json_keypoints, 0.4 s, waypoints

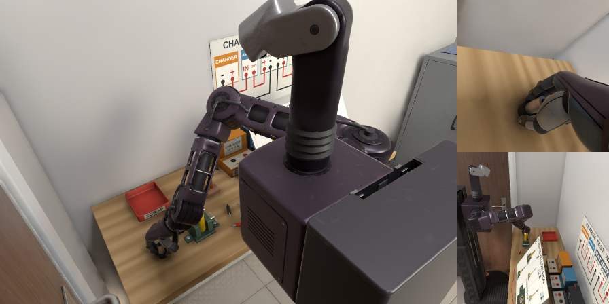R 356 190 13, 0 0 -100, 76 65 0, 20, tips 14 23 104, 20 56 105, 5 54 105, -9 36 47, -18 35 43. Base. Camera -189 265 697, 71 -40 -58, -52 -85 -6
{"arm": {"points": [356.2, 189.5, 132.8, 340.8, 176.7, 12.9, 371.0, 202.6, 12.8], "thumb": [13.7, 22.5, 104.5], "index": [20.2, 55.6, 105.5], "middle": [5.4, 54.2, 105.1], "ring": [-8.6, 36.0, 46.8], "little": [-18.1, 34.7, 42.9]}, "base": [0.0, 0.0, 0.000]}

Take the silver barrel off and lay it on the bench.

{"arm": {"points": [356.2, 190.4, 140.2, 337.1, 174.3, 20.2, 374.6, 206.7, 20.2], "thumb": [13.6, 16.6, 104.7], "index": [20.2, 61.3, 105.5], "middle": [5.4, 60.2, 105.3], "ring": [-8.9, 35.4, 47.2], "little": [-17.7, 34.7, 43.0]}, "base": [0.1, 0.1, 0.000]}
